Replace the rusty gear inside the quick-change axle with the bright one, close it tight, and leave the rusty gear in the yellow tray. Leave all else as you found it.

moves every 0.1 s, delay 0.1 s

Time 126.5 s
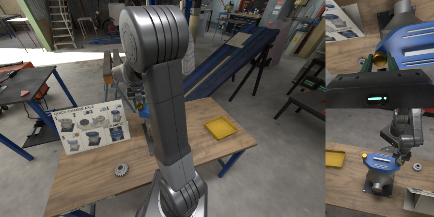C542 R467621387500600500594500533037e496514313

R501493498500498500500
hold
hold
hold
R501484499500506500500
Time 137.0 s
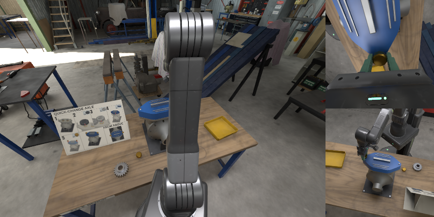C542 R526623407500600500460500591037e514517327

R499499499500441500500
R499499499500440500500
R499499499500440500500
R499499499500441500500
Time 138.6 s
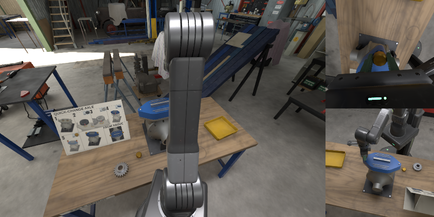C542 R526622407500600500576500435037e513517327

R499499499500445500510
R499499499500466500509
R499499499500488500500
R499499499500498500500
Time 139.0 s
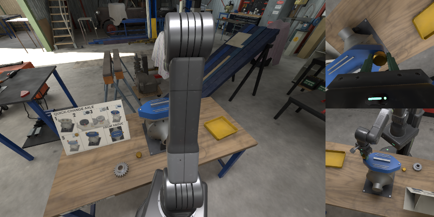C542 R526622407500600500598500482046e513517328

hold
hold
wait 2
R500499498500525500500
R500499498500550500500
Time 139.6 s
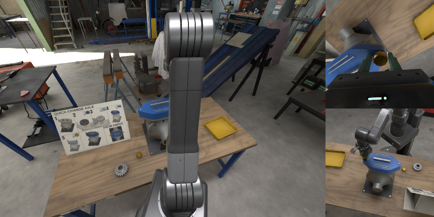C542 R526622407500600500595500468046e514517327

R500499499500558500500
R501500499500559500500
R501500499500560500500
R500499499500559500500
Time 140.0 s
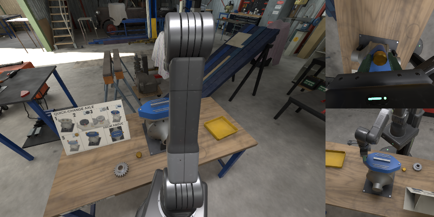C542 R526622407500600500535500406046e514517327

R500499499500559500500
R500499499500559500500
R500499499500560499500
R500499499500560499500
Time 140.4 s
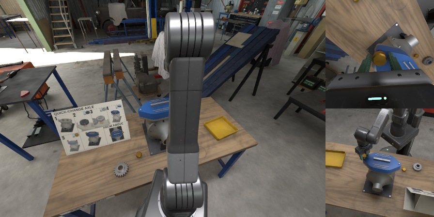C542 R526622407500600500448500414046e513517327

R500500499500559500500
R500500499500559500500
R500499499500559500500
R500499498500559500500
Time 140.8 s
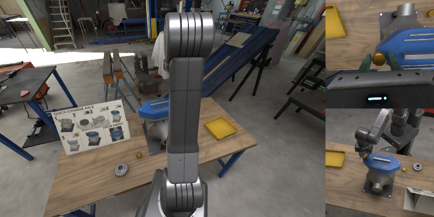C542 R526622407500600500401500486046e513517328

R500499498500560500500
R500499499500560500500
R500499499501559500500
R500500499501559500500
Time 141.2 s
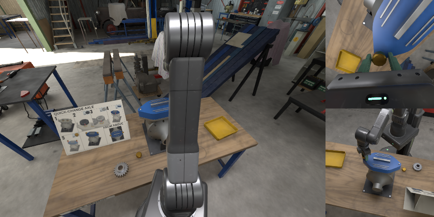C542 R526622407500600500428500569046e513517327

R500499499500559500500
R500499499500559500500
R501499499500560500500
R500499499500556500460
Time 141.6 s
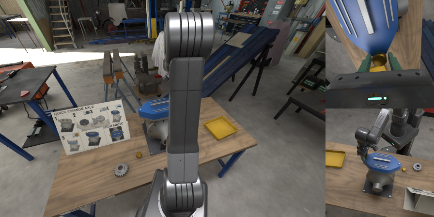C542 R526622407500600500509500600046e514517327

R500500499500534500460
R500500499501512500460
R500499498501502500460
R500499498500500500490
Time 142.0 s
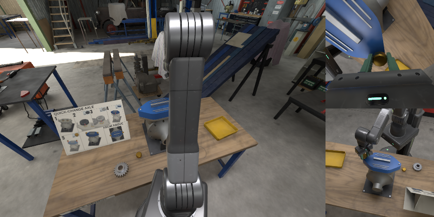C542 R526622407500600500539500592037e513517327

R500499498500499500490
R500499498500495500490
R500499498500475500500
R500499499500453500500
R500499499500442500500
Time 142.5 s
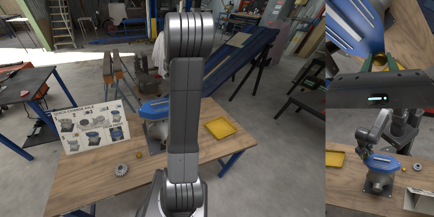C542 R526622407500600500514500599037e513517327

R500499499500440500500
R500499499500441500500
R500499499500441500500
R500499500500441500500
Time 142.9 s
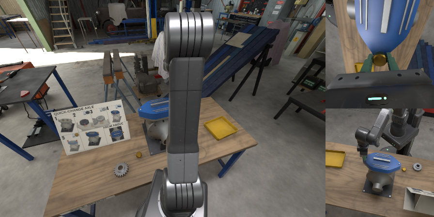C542 R526622407500600500432500573037e513517327

R500499500500440501500
R500499500500440500500
R500499500500441500500
R499499500500441500500
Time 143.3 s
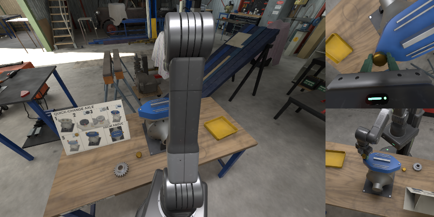C542 R526622407500600500400500492037e513517327

R499499500500440500500
R499499500500440500500
R499499500500441500500
R498499500500441500500
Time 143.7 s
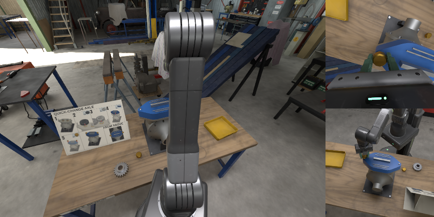C542 R526622407500600500444500417037e513517327

R498499499500441500500
R498499499500440500500
R498499499500440500500
R498499499500441500500
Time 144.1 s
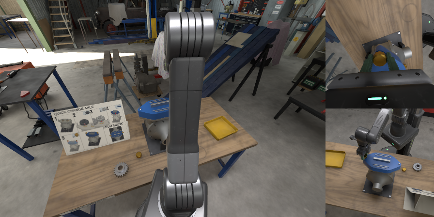C542 R526622407500600500530500404037e513517327

R498499498500441500500
R498499498500440500500
R498499498500444500510
R499499498500465500509
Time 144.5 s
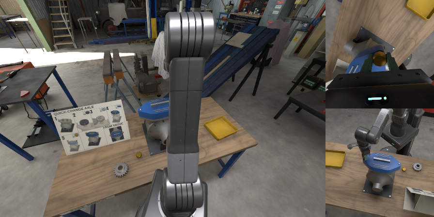C542 R526622407500600500593500463037e513517327

hold
hold
hold
hold
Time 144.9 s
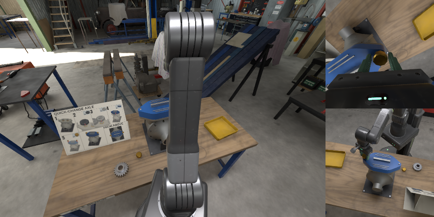C542 R526622407500600500598500482046e514517327

R500499499500500500500
R500499499500504500500
R500500499500525500500
R500500499500547500500
R500499498500557500500
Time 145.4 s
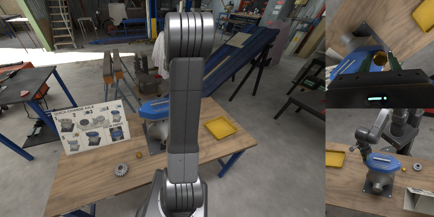C542 R526622407500600500586500448046e514517327

R500499498500559500500
R500499499500560500500
R500499499500560500500
R500499499500559500500
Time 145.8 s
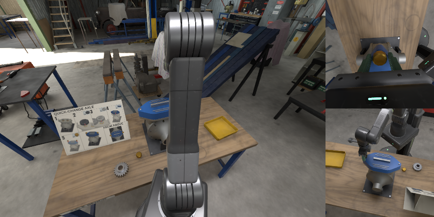C542 R526622407500600500513500401046e514517327

R500499499500559500500
R500500499500559500500
R500500499500559500500
R500499499500559500500
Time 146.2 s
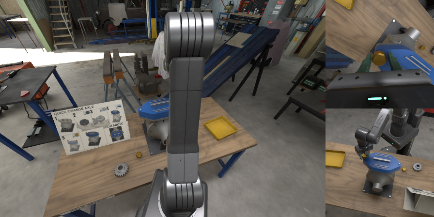C542 R526622407500600500431500428046e514517327

R500499499500560500500
R501499499500560500500
R501499499500559500500
R500499499500559500500
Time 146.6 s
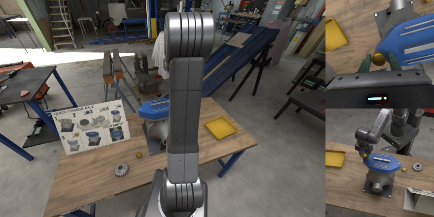C542 R526622407500600500400500509046e514517327

R500500499500559500500
R500500499500559500500
R500499498500560500500
R500499498500560500500
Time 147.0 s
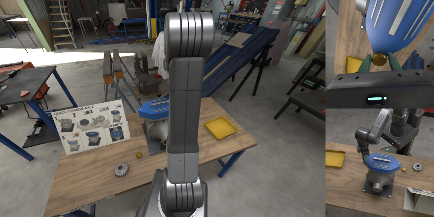C542 R526622407500600500445500583046e513517327

R500499499501559500500
R500499499501559500500
R500499499500555500460
R500499499500535500460
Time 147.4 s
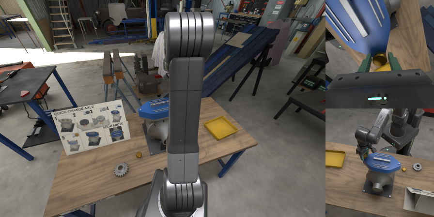C542 R526622407500600500528500596046e513517327

R500500499500512500460
hold
R500499498500500500463
hold
R500499498500496500500
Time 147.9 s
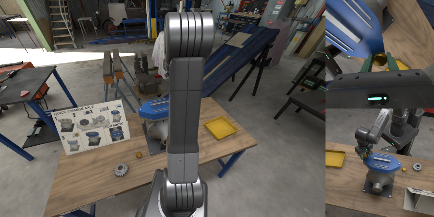C542 R526622407500600500539500592037e513517327

R500499498500475500500
R500499498500452500500
R500499499500442500500
R500499499500441500500
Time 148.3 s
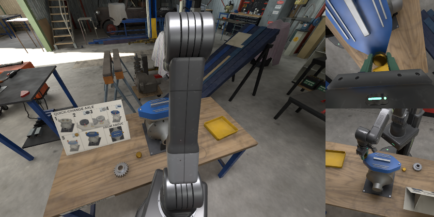C542 R526622407500600500481500598037e513517327

R500499499500441500500
R500499499500441500500
R500499500500440500500
R500499500500440500500
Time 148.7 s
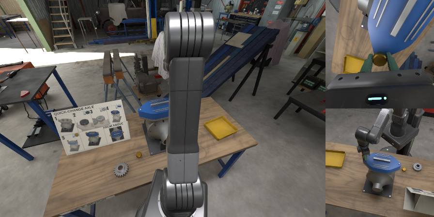C542 R526622407500600500411500546037e513517327

R500499500500441500500
R500499500500441500500
R499499500500440500500
R499499500500440500500
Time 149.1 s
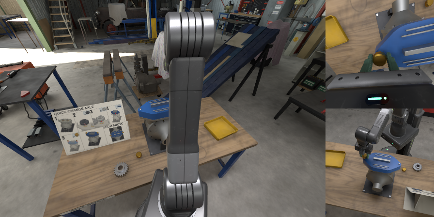C542 R526622407500600500408500460037e513517327

R499499500500441500500
R499499500500441500500
R498499500500441500500
R498499499500440500500
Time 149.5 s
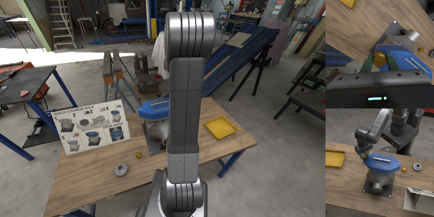C542 R526622407500600500474500404037e513517327

R498499499500440500500
R498499499500441500500
R498499499500441500500
R498499498500440500500
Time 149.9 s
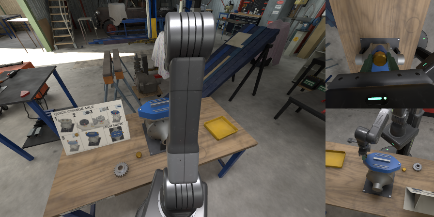C542 R526622407500600500559500419037e513517327

R498499498500440500500
R498499498500445500510
R499499498500465500509
hold
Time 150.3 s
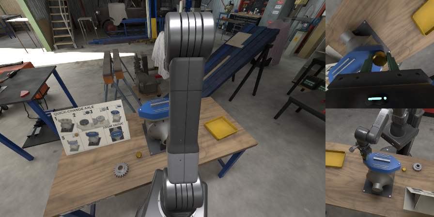C542 R526622407500600500598500481037e513517327

hold
hold
hold
R500500499
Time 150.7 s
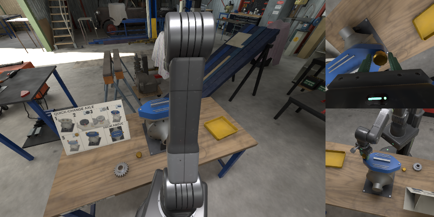C542 R526622407500600500598500482046e514517327

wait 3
R500499499500525500500
R500499499500549500500
R500499499500558500500
R500500499500559500500
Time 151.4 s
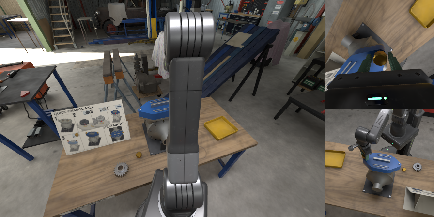C542 R526622407500600500580500439046e514517327

R500500499500560500500
R500499499500560500500
R500499499500559500500
R500499498500559500500
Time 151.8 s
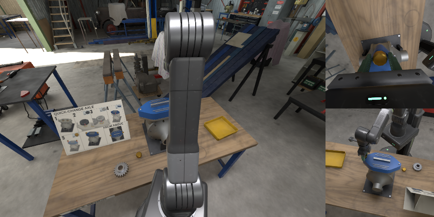C542 R526622407499600500502500400046e514517327

R501499498500559500500
R501499499500559500500
R500500499500560500500
R500500499499560500500
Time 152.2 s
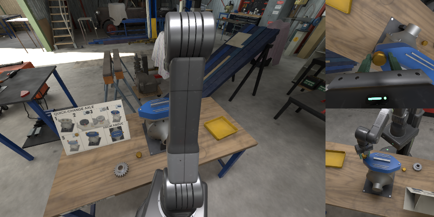C542 R526622407500600500423500436046e514517327

R500499499499559500500
R500499499500559500500
R500499499500559500500
R500499499500559500500
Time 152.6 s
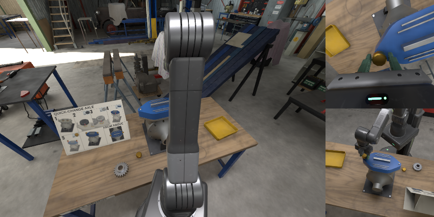C542 R526622407500600500402500520046e514517327

R500499499500560500500
R500499499500560500500
R500499499500559500500
R500500498500559500500
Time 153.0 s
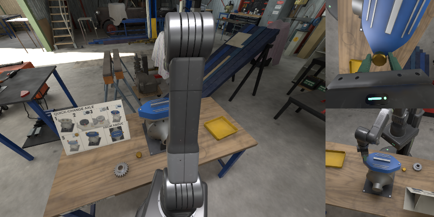C542 R526622407500600500455500589046e514517327

R500500498500559500500
R500499499500555500460
R500499499500535500460
R500499499500513500460
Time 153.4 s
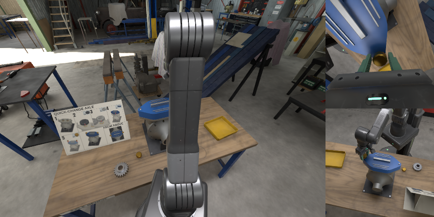C542 R526622407500600500534500594046e514517327

hold
hold
R500500498500499500490
R500500498500495500490
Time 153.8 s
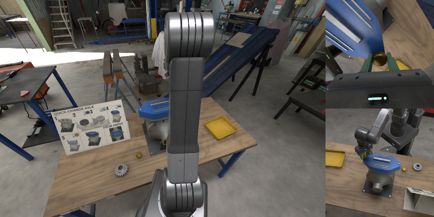C542 R526622407500600500539500592037e514517327

R500500498500475500490
R500500498501453500500
R500500499501443500500
R500500499501441500500
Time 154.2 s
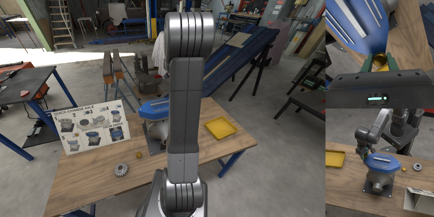C542 R526622407500600500492500600037e514517327

R500500499501440500500
R500500499501440500500
R500500500500441500500
R500500500500441501500
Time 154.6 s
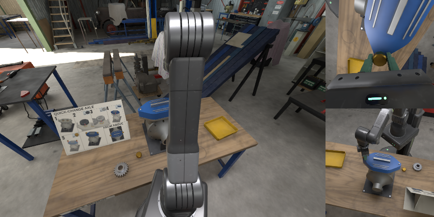C542 R526622406500600500417500556037e513517327

R500500500500440501500
R500500500500440501500
R499500500500441501500
R499500500500441501500
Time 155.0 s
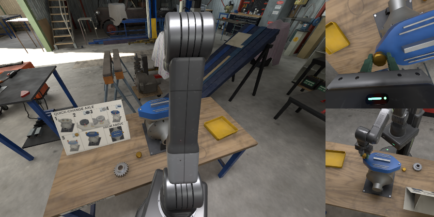C542 R526622407500600500405500470037e513517327

R499500500500441501500
R499500500500440501500
R498500500500440501500
R498500499500441501500
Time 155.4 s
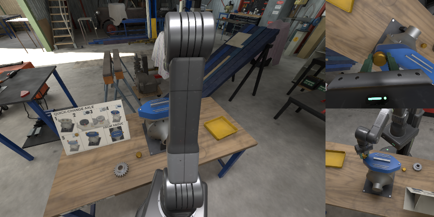C542 R526622407500600500464501407037e513517327

R498500499499441500500
R498500499499440500500
R498500499499440500500
R498500498499441500500
